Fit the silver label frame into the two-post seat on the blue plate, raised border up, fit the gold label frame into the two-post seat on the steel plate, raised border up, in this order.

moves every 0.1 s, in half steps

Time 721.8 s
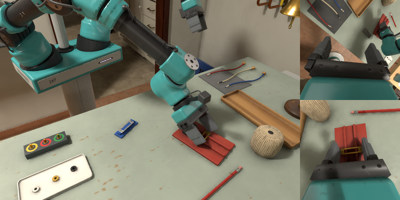C537 R546611356560560447434500425060 L550567449535583456460471413094

R499476508500500500497
R498468525501504502500
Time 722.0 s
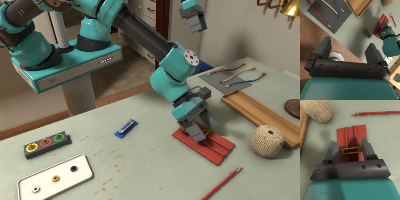C537 R546608358560560447433500425060 L550567449535583456460471413094

R497466545503506503500
R494470566504510502500
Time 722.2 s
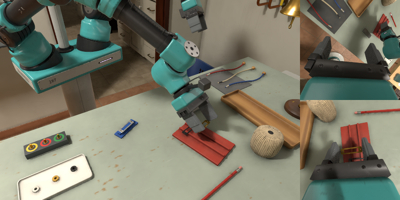C537 R545604363558561446431500427060 L550567449535583456460471413094

R490480583504512502500
R486488590501514502500
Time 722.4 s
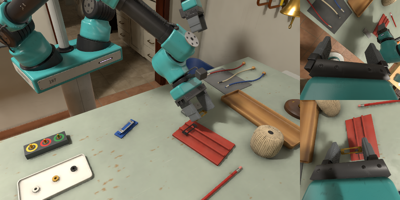C537 R544602373555562444428501431060 L550567449535583456460471413094

R480496589500516503500
R477504589500516503500
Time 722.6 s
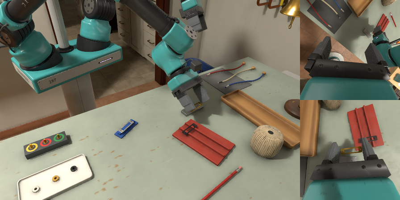C537 R542602380552563442425501434060 L550567449535583456460471413094

R476510585497516500500
R475518572496514498500
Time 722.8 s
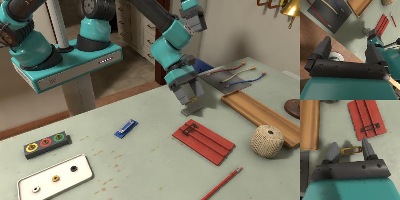C537 R539603392548562437420500440060 L550567449535583456460471413094

R481524560496510498500
R488526535497506500500
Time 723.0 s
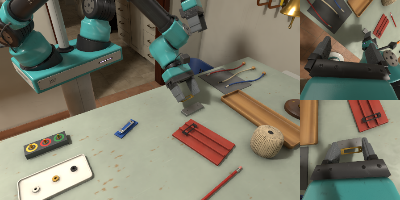C537 R537606398546560435418500442060 L550567449535583456460471413094

R496524514497504500500
R500514503
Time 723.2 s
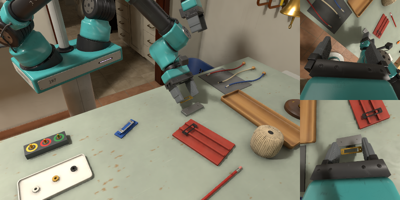C537 R537609398545560434418500443060 L550567449535583456460471413094

hold
R500500500
hold
R502500499
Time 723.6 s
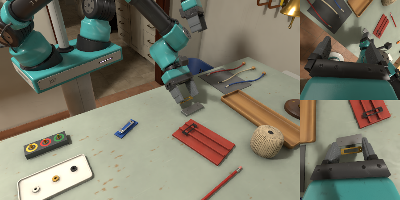C537 R537609398545560434418500443060 L550567449535583456460471413094

R508502491
R515504481
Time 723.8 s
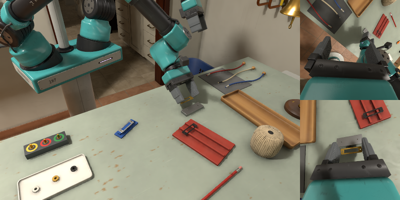C537 R538609398545560434418500443060 L550567449535583456460471413094

R524508473500498500500
R526510469502496499500
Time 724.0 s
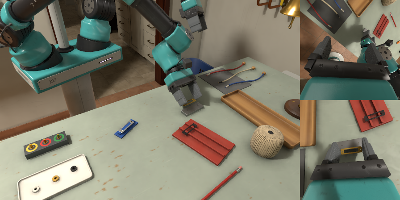C537 R540610395545560434418500443060 L550567449535583456460471413094

R518508479
R509504492
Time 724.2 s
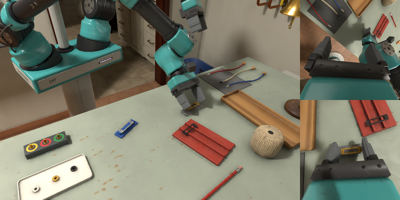C537 R543611392546560435419500442060 L550567449535583456460471413094

R503502497
hold
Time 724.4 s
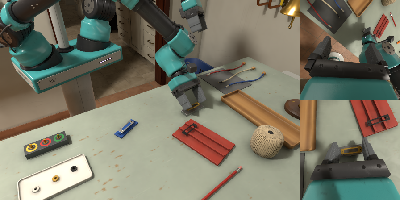C537 R543611392547560435419500442060 L550567449535583456460471413094

R500500500
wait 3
R500502500
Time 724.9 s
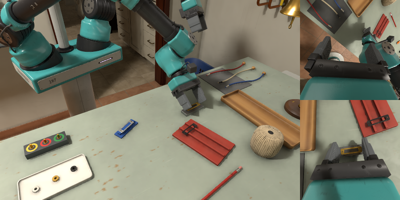C537 R543611392547560435419500442060 L550567449535583456460471413094

hold
R500504500
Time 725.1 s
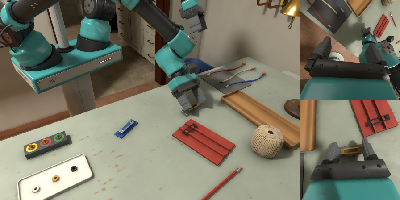C537 R543611392547560435419500442060 L550567449535583456460471413094

hold
R500504500
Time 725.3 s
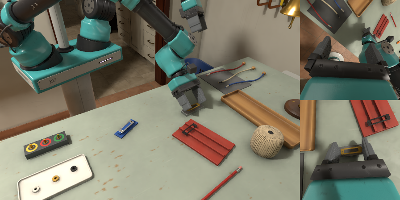C537 R543612392547560435419500442060 L550567449535583456460471413094

hold
hold
R503502500
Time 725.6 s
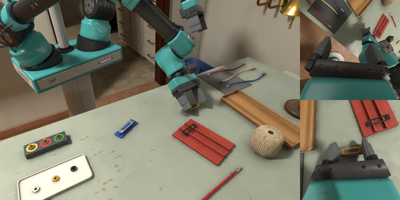C537 R543612392547560435419500442060 L550567449535583456460471413094

R504502502
R501502502
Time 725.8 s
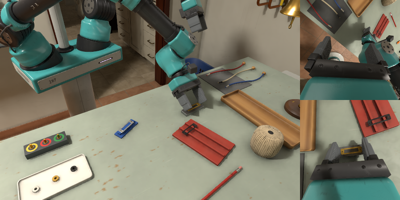C537 R544612392547560435419500442060 L550567449535583456460471413094

R499502498
R497502497
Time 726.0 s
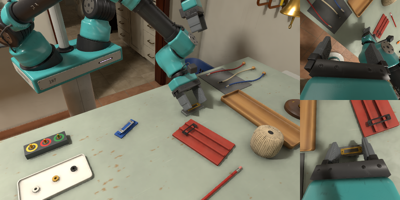C537 R543612392547560435419500442060 L550567449535583456460471413094

R497502497
hold
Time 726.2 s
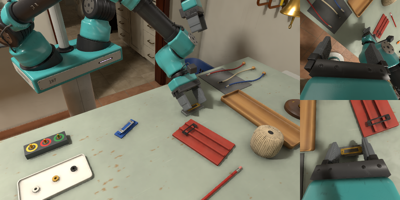C537 R543612392547560435419500442060 L550567449535583456460471413094

R500502500
hold
R501500502
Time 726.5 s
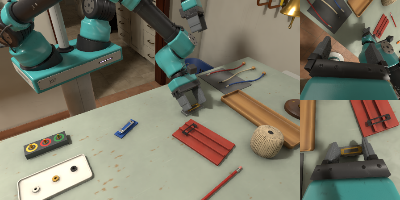C537 R543612392547560435419500442060 L550567449535583456460471413094

hold
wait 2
R500500500500500500507
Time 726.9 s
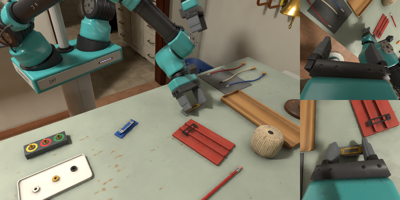C537 R543612392547560435419500442060 L550567449535583456460471413094

hold
hold
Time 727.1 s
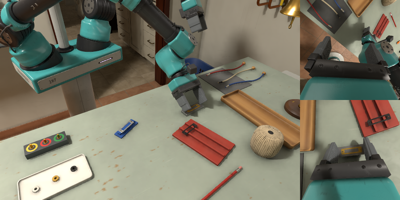C537 R543612392547560435419500442067 L550567449535583456460471413094

hold
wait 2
R500488500
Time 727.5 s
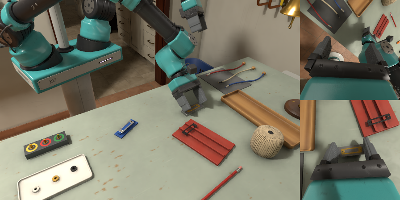C537 R543612392547560435419500442067 L550567449535583456460471413094

R498474501500500500527
R497452505
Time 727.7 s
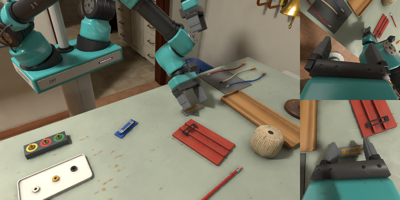C537 R543610392547560435419500442067 L550567449535583456460471413094

R495436510
R491428514
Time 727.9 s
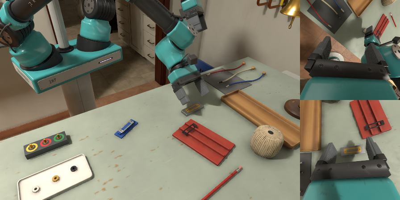C537 R543602393547560435419500442085 L550567449535583456460471413094

R486432520
R484440522
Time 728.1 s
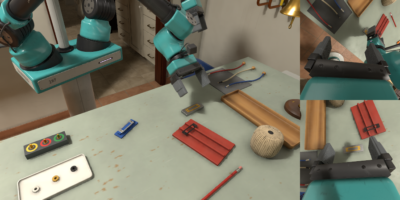C537 R541595395547560435419500442094 L550567449535583456460471413094

R484452522
R492474512
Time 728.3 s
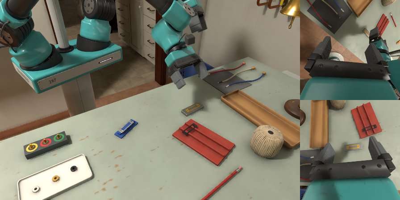C537 R539589397547560435419500442094 L550567449535583456460471413094

hold
hold
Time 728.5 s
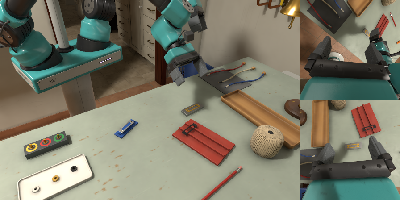C537 R539588398547560435419500442094 L550567449535583456460471413094

hold
hold
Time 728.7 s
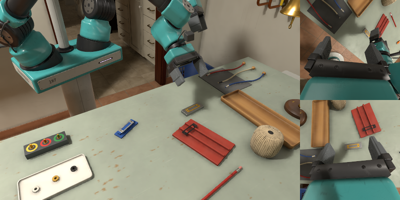C537 R539588398547560435419500442094 L550567449535583456460471413094

hold
hold
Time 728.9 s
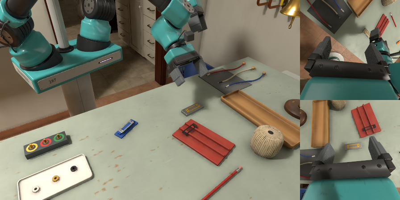C537 R539588398547560435419500442094 L550567449535583456460471413094

hold
hold
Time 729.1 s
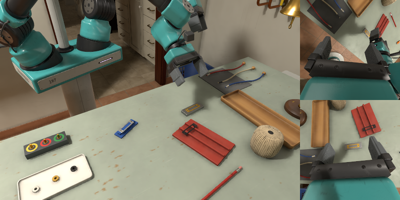C537 R539588398547560435419500442094 L550567449535583456460471413094

done
